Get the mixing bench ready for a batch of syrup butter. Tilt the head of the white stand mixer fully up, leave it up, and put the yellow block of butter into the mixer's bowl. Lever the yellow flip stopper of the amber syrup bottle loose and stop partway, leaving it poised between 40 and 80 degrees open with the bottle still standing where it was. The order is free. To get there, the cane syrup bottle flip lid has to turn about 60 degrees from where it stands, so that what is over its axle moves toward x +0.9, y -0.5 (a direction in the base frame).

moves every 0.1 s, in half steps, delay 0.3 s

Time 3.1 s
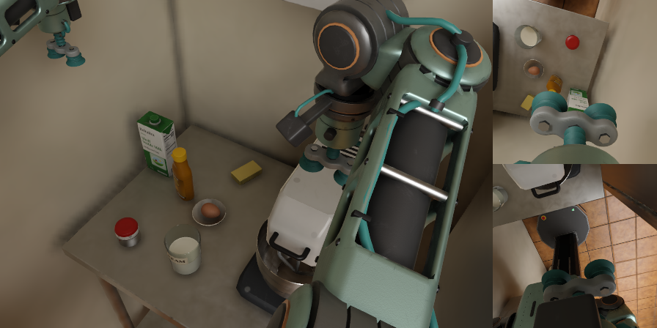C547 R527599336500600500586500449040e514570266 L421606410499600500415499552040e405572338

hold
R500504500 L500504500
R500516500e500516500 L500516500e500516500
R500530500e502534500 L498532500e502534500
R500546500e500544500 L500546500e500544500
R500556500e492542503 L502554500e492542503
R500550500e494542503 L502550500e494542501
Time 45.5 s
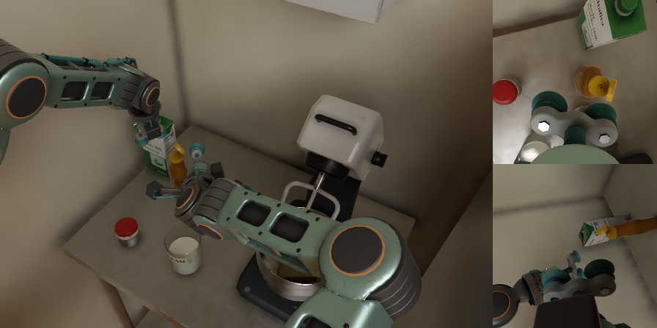C547 R477661402491531595524593472040e536608306 L444677435494596528587492548040e422582359

L500500500
hold
L502500500
hold
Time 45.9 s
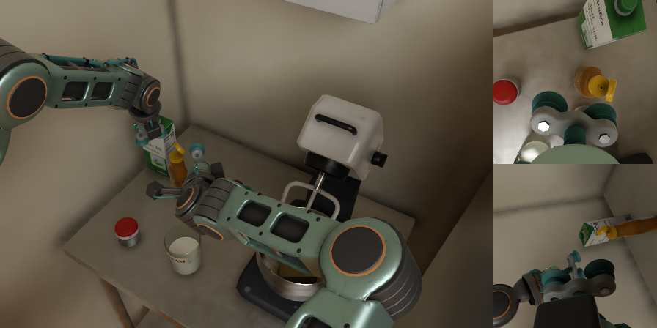C547 R477661401491531595524593472040e536608306 L444677435494596528587492548040e422582359

hold
hold
hold
hold
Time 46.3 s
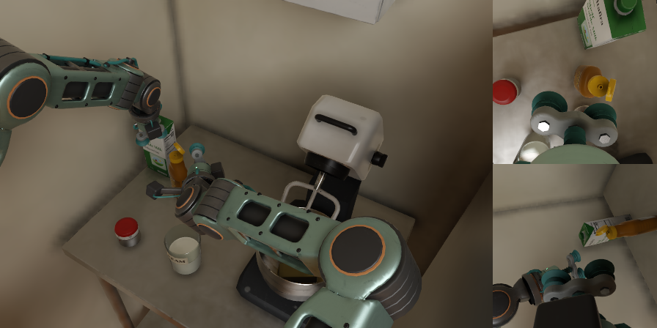C547 R477661401491531595524593472040e536608306 L444677435494596528587492548040e422582359

hold
hold
hold
hold
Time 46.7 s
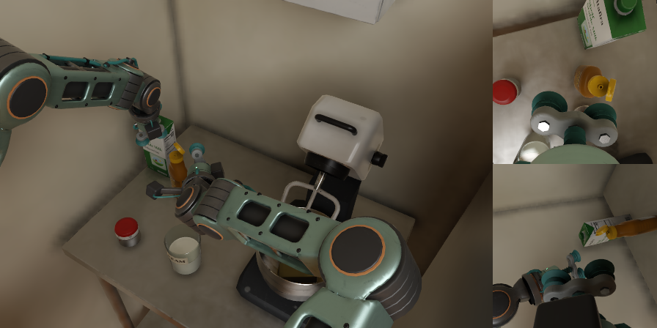C547 R477661401491531595524593472040e536608306 L444677435494596528587492548040e422582359

hold
hold
hold
hold
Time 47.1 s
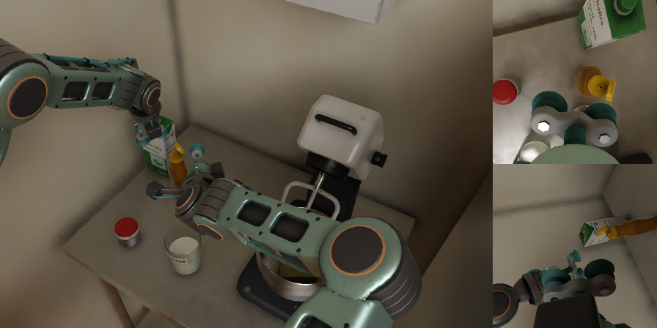C547 R477661401491531595524593472040e536608306 L444677435494596528587492548040e422582359

done
